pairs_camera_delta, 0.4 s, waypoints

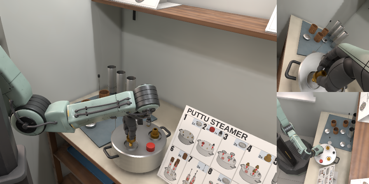R -28 158 916, -3 86 50, -20 -50 84, 12, tips 19 42 147, 31 71 149, 7 74 149, -14 52 67. Base. Camera 752, 3 -87 -49

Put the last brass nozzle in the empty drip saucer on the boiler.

position x=+0 y=+20 z=+10 rotation rx=+1.3 ry=+0.3 rz=+0.1 grip=-12 thumb thumb_x=+2 thumb_y=+28 thumb_z=-11 index index_x=-3 index_y=-15 index_z=-6 middle middle_x=-1 middle_y=-17 middle_z=-8 ring ring_x=+0 ring_y=+0 ring_z=+0 | base forward=+0 left=+0 turn_left=+0.0
